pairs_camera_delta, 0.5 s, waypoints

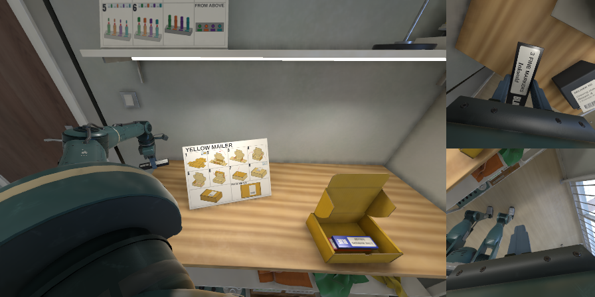R 432 333 168, -1 84 54, 95 18 -27, 0. L -362 80 785, 0 83 55, 35 52 -78, 41. Base. Head 44 33. Camera 1419, 0 -83 -55

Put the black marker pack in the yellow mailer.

R: position x=+1 y=+0 z=+0 rotation rx=+0.4 ry=+0.6 rz=+0.5 grip=+1 | L: position x=+1 y=+0 z=-1 rotation rx=+0.0 ry=-0.3 rz=+0.0 grip=-5 | base forward=+50 left=-73 turn_left=+7.7
